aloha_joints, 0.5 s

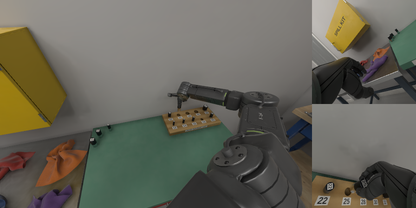R joints 35 81 -48 91 46 -63 74, 480 -566 948, -1 1 -100, 61 -79 -1, 18, tips 13 23 104, 20 53 106, 5 54 105, -8 36 47, -18 35 43. L joints -54 75 -26 143 -66 -64 111, 265 259 900, 50 0 -87, -87 0 -50, 39, tips 13 -14 105, 18 -66 105, 3 -65 105, -11 -65 102, -23 -67 92. Torso joints 782. Base. Head -40 40. Camera 117 -56 1462, 59 -49 -64, -64 -77 0
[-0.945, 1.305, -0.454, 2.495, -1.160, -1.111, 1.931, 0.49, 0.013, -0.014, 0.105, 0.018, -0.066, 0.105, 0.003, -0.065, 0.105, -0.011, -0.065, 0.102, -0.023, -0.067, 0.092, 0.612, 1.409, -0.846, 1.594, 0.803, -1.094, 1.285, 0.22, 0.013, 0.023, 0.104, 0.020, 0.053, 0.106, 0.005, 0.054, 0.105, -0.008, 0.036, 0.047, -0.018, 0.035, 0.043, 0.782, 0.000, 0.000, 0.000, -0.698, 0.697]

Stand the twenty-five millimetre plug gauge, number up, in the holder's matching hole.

[-0.946, 1.305, -0.454, 2.495, -1.161, -1.112, 1.932, 0.49, 0.013, -0.013, 0.105, 0.018, -0.066, 0.105, 0.003, -0.066, 0.105, -0.011, -0.066, 0.102, -0.023, -0.067, 0.092, 0.561, 1.357, -0.872, 1.522, 0.744, -1.026, 1.331, 0.04, 0.015, 0.038, 0.100, 0.019, 0.045, 0.103, 0.005, 0.049, 0.104, -0.008, 0.036, 0.047, -0.018, 0.035, 0.043, 0.782, 0.000, 0.000, 0.000, -0.698, 0.697]
